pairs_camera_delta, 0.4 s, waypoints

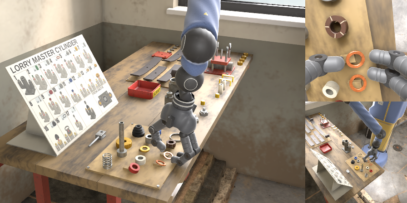R 49 160 1143, -19 85 50, 76 45 -47, 35, tips 0 -29 158, 15 29 160, -15 29 160. Base. Camera 629, 2 -91 -41

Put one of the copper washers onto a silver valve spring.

position x=+0 y=+4 z=+3 rotation rx=+0.3 ry=-0.4 rz=+0.5 grip=-6 thumb thumb_x=+0 thumb_y=+4 thumb_z=+1 index index_x=+0 index_y=-4 index_z=+1 middle middle_x=+0 middle_y=-5 middle_z=+1 | base forward=+0 left=+0 turn_left=+0.0
